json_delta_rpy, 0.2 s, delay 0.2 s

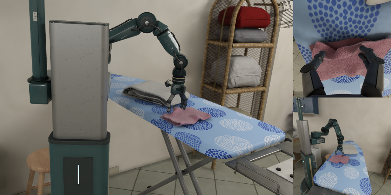R 168 -413 936, 1 0 -100, 58 -81 1, 79, tips 0 -47 122, 10 46 124, -10 46 124. Camera -1167 -163 1385, 95 -8 -29, -6 -100 6

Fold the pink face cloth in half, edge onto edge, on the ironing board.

{"arm": {"position": {"x": -0.1, "y": 0.3, "z": -3.3}, "grip": 0.76}}
